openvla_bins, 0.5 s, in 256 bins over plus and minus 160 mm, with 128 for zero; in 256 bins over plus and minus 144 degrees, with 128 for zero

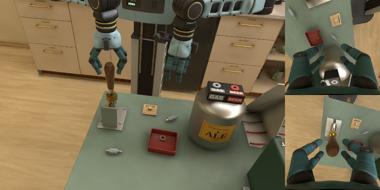R -111 -92 702, -4 76 65, 100 -2 9, 48, tips 19 -32 131, 19 32 131, -19 31 131, -19 -32 131. L 114 -73 716, -4 76 65, 41 -58 70, 41, tips 19 29 131, 19 -29 131, -19 -29 131, -19 29 131. Camera 1464, 4 -76 -65

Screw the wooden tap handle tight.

123 87 97 128 128 128 239 128 114 128 128 142 128 128 142 128 128 114 128 128 128 128 128 128 128 237 128 153 128 128 103 128 128 103 128 128 152 128
